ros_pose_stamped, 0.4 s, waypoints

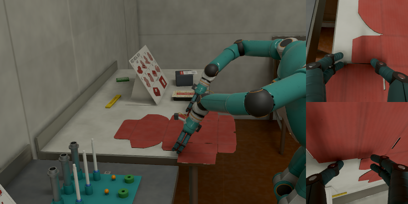R 569 -167 826, 48 24 -84, -10 97 21, 59, tips 0 -39 146, 12 38 146, -12 38 146. L 591 242 823, 50 -2 -86, -2 -100 1, 60, tips 0 39 146, 12 -38 147, -12 -38 147. Base. Camera 435 1627 1548, 17 -92 -35, -99 -16 -5
right_pose: {position: {x: 0.5689, y: -0.1675, z: 0.8255}, orientation: {x: -0.023, y: 0.960, z: 0.118, w: 0.255}}
right_gripper: {position: 0.0591}
right_thumb: {thumb_x: 0.0000, thumb_y: -0.0387, thumb_z: 0.1457}
right_index: {index_x: 0.0115, index_y: 0.0375, index_z: 0.1464}
right_middle: {middle_x: -0.0115, middle_y: 0.0375, middle_z: 0.1464}
left_pose: {position: {x: 0.5907, y: 0.2423, z: 0.8232}, orientation: {x: 0.965, y: -0.010, z: 0.261, w: 0.010}}
left_gripper: {position: 0.0596}
left_thumb: {thumb_x: 0.0000, thumb_y: 0.0390, thumb_z: 0.1456}
left_index: {index_x: 0.0115, index_y: -0.0379, index_z: 0.1466}
left_middle: {middle_x: -0.0115, middle_y: -0.0375, middle_z: 0.1466}
base: {forward: 0.0000, left: 0.0000, turn_left: 0.000}

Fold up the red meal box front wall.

right_pose: {position: {x: 0.5656, y: -0.1477, z: 0.8455}, orientation: {x: -0.022, y: 0.960, z: 0.120, w: 0.253}}
right_gripper: {position: 0.0606}
right_thumb: {thumb_x: 0.0000, thumb_y: -0.0398, thumb_z: 0.1450}
right_index: {index_x: 0.0115, index_y: 0.0376, index_z: 0.1465}
right_middle: {middle_x: -0.0115, middle_y: 0.0376, middle_z: 0.1465}
left_pose: {position: {x: 0.5693, y: 0.2490, z: 0.8532}, orientation: {x: 0.971, y: 0.009, z: 0.221, w: 0.093}}
left_gripper: {position: 0.0600}
left_thumb: {thumb_x: 0.0000, thumb_y: 0.0391, thumb_z: 0.1452}
left_middle: {middle_x: -0.0115, middle_y: -0.0379, middle_z: 0.1465}
base: {forward: 0.0000, left: -0.0001, turn_left: 0.000}
